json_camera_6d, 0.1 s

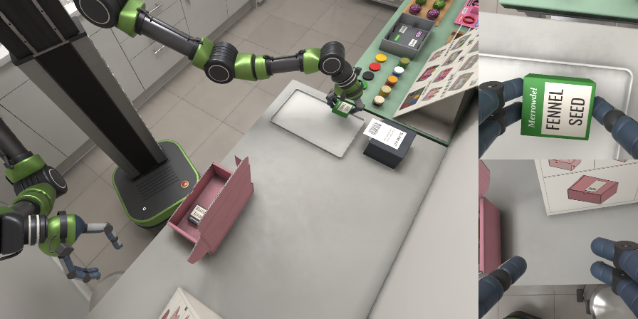R -315 231 629, 53 65 55, -56 75 -35, 56, tips 0 -37 145, 12 36 146, -12 36 146. L 377 -190 971, 21 33 92, 80 48 -36, 52, tips 0 35 145, 12 -35 147, -12 -35 146. Base. Camera 844, -9 -49 -87
{"right": {"position": [-0.315, 0.231, 0.629], "rotation": [0.640, 0.125, -0.758, -0.561, 0.750, -0.350], "gripper": 0.056, "thumb": [0.000, -0.037, 0.145], "index": [0.012, 0.036, 0.146], "middle": [-0.012, 0.036, 0.146]}, "left": {"position": [0.377, -0.190, 0.971], "rotation": [0.565, -0.809, 0.162, 0.797, 0.485, -0.359], "gripper": 0.052, "thumb": [0.000, 0.035, 0.145], "index": [0.012, -0.035, 0.147], "middle": [-0.012, -0.035, 0.146]}, "base": [0.000, 0.000, 0.000]}

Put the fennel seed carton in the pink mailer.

{"right": {"position": [-0.315, 0.231, 0.629], "rotation": [0.640, 0.125, -0.758, -0.561, 0.750, -0.350], "gripper": 0.055, "thumb": [0.000, -0.037, 0.145], "index": [0.012, 0.037, 0.146], "middle": [-0.012, 0.036, 0.147]}, "left": {"position": [0.376, -0.198, 0.958], "rotation": [0.565, -0.809, 0.162, 0.798, 0.486, -0.357], "gripper": 0.037, "thumb": [0.000, 0.021, 0.142], "index": [0.012, -0.024, 0.145], "middle": [-0.012, -0.025, 0.145]}, "base": [0.000, 0.000, 0.000]}
